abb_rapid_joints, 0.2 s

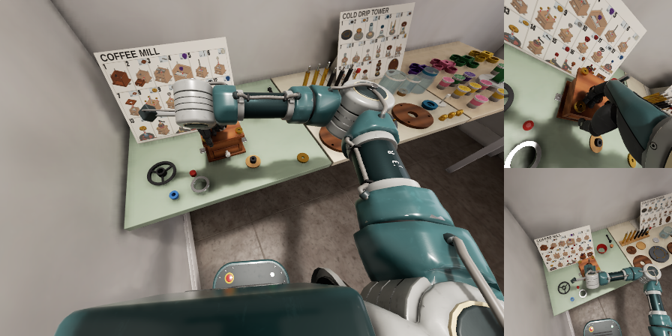R joints 86 16 -84 110 51 -97 90, 496 96 121, 0 1 -100, 100 1 0, 30, tips 16 25 125, 24 71 125, 7 70 125, -10 40 66, -21 39 59. Torso joints 562. Base. Camera 124 -7 510, 54 -4 -84, -7 -100 0
MoveAbsJ [86.3,15.7,-83.9,110.4,50.8,-97.0,89.6], vmax, fine, tool0;
g_MoveTo 30.1;
Set_thumb [15.6,25.3,124.5];
Set_index [24.4,70.9,125.5];
Set_middle [6.5,69.9,125.3];
Set_ring [-9.8,40.5,65.6];
Set_little [-21.1,38.7,59.4];
Set_torso [561.9];
Set_base [0.0,0.0,0.0];

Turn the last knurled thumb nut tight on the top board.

MoveAbsJ [87.5,12.6,-83.8,104.5,51.7,-95.6,87.5], vmax, fine, tool0;
g_MoveTo 28.1;
Set_thumb [16.0,26.0,124.6];
Set_index [23.8,68.4,125.1];
Set_middle [6.5,68.9,125.3];
Set_ring [-9.8,40.0,66.1];
Set_little [-20.8,38.7,59.5];
Set_torso [555.1];
Set_base [-0.2,-0.4,-0.1];
